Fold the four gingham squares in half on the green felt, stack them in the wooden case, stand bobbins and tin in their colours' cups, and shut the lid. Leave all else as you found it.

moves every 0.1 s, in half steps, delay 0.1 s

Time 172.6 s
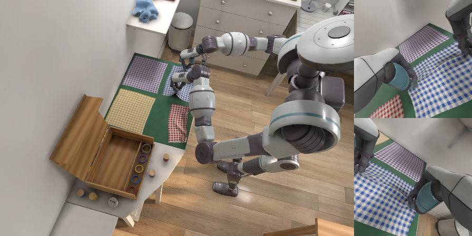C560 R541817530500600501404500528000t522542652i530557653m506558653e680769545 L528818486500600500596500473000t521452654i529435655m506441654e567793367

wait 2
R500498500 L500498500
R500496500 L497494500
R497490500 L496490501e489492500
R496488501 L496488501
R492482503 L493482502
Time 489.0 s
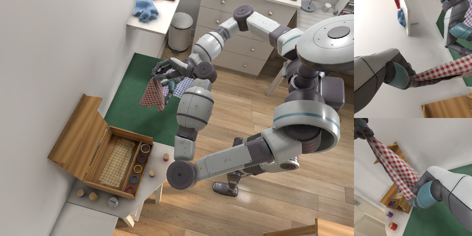C560 R506789439492536407400500509000t521548654i530564655m506561655e620734556 L494733439413542474528500404000t521450655i530433656m506438655e526743323

R497500500
R496500499
hold
R497500500
hold
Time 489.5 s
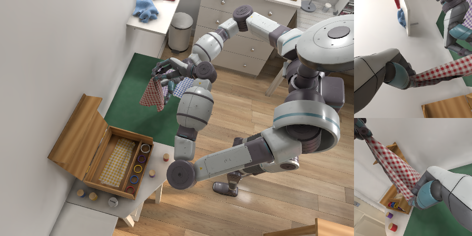C560 R505789439492536407400501509000t521548654i530564655m506561655e619734556 L494733439413542474528500404000t521450655i530433656m506438655e526743323

hold
hold
hold
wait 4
R499498501501500501500 L497500500501498499500
R497496506504502501500 L496500499506498497500
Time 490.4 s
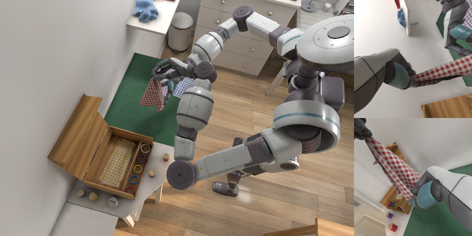C560 R505789439492536407400500509000t521548654i530564655m506561655e619733556 L494733439413542474528500404000t521450655i530433656m506438655e526743324

R495494509509504503500 L491500495510496496500
R495494511514504503500 L489500492513494496500
R493490516518506504500 L484498488515490493500
R491486521521508504500 L480498486520490491500
R491488524524508504500e493454510 L477502483521490490500
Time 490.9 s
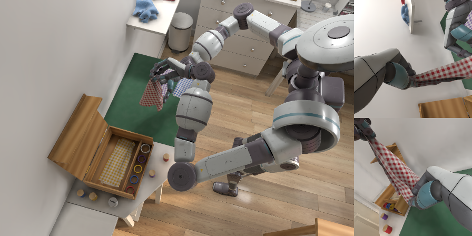C560 R503787443487546412401496512000t521548654i530564655m506561655e620729558 L492733437417549474534508406000t521450655i530433656m506438655e528746322

R491484524526508505500e490448510 L477504481522488491500
R488480524527508507500e490448510 L477502478522488491500
R489484526527508504500 L477508478524488490500
R488480530527508504500 L475504476524488490500e515514476
R488478530526508505500 L475508476524488490500
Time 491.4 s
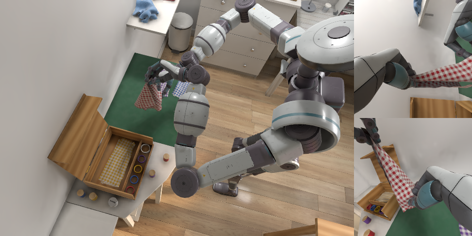C560 R500784450479563426402489518000t521548654i530564655m506561655e617716560 L486735432424561477545523414000t521450655i530433656m506438656e532751317

R489476531527508507500 L475510474522488491500
R491476530526508505500 L477516472522488491500
R489472529527508504500 L477512475522488491500
R488474527527508504500 L478516476524488490500
R485470524527508507500 L478518479524486490500
